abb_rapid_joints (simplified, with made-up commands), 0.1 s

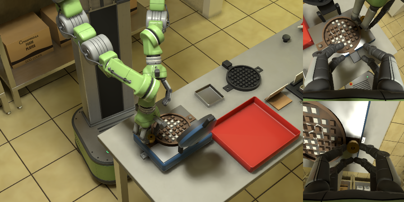R joints -10 7 62 35 132 131 -147, 569 -113 94, 0 0 -100, 33 -95 0, 25, tips 18 -21 146, 18 20 146, -18 7 141, -18 -6 142. L joints -33 -25 45 102 142 103 -113, 475 -22 137, 57 -23 -79, -37 -93 1, 45, tips 18 31 147, 18 -31 147, -18 -30 147, -18 30 147. Torso joints 675. Base. Camera 1483 -592 1390, -60 33 -73, 48 88 0
T_ROB_R: MoveAbsJ [-9.9,6.9,62.3,34.7,132.5,130.9,-146.8], v10, fine, tool0;
T_ROB_R: g_MoveTo 25.0;
T_ROB_R: Set_thumb [18.4,-21.0,146.3];
T_ROB_R: Set_index [18.4,20.0,146.5];
T_ROB_R: Set_middle [-18.4,7.1,141.3];
T_ROB_R: Set_ring [-18.4,-6.5,141.5];
T_ROB_L: MoveAbsJ [-32.8,-24.9,44.9,102.4,141.5,102.5,-112.5], v10, fine, tool0;
T_ROB_L: g_MoveTo 45.5;
T_ROB_L: Set_thumb [18.4,30.7,146.6];
T_ROB_L: Set_index [18.4,-30.7,146.7];
T_ROB_L: Set_middle [-18.4,-30.3,146.7];
T_ROB_L: Set_ring [-18.4,30.3,146.7];
Set_torso [674.6];
Set_base [0.0,0.0,0.0];

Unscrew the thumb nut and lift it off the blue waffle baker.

T_ROB_R: MoveAbsJ [-10.8,8.4,57.7,39.5,130.7,133.6,-120.1], v200, fine, tool0;
T_ROB_R: g_MoveTo 27.1;
T_ROB_R: Set_thumb [18.4,-22.0,145.3];
T_ROB_R: Set_index [18.4,21.3,145.2];
T_ROB_R: Set_middle [-18.4,8.1,140.3];
T_ROB_R: Set_ring [-18.4,-7.5,140.5];
T_ROB_L: g_MoveTo 45.8;
T_ROB_L: Set_thumb [18.4,31.0,146.6];
T_ROB_L: Set_index [18.4,-30.7,146.8];
T_ROB_L: Set_middle [-18.4,-30.7,146.8];
T_ROB_L: Set_ring [-18.4,30.7,146.8];
Set_base [0.1,0.1,0.0];
